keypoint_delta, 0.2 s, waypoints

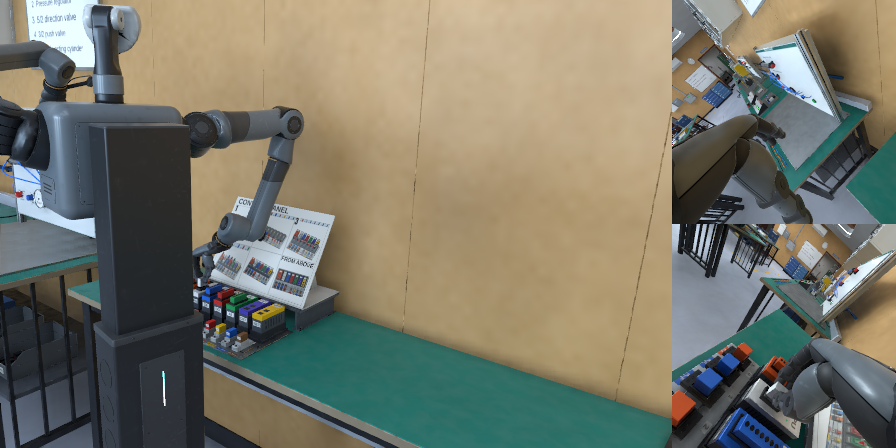R -396 572 1541, -7 100 5, -86 -8 50, 5, tips 17 34 123, 24 56 125, 6 55 124, -14 42 56. L -865 143 1651, 0 100 0, 70 0 -72, 96, tips 17 13 122, 29 -106 123, 6 -107 125, -18 -107 121. Base. Camera 694, 1 24 97, 100 -4 0

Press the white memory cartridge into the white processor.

R500511500495500503504501498t505532485i499482492m500483490r500499500 L500500500 B500500500
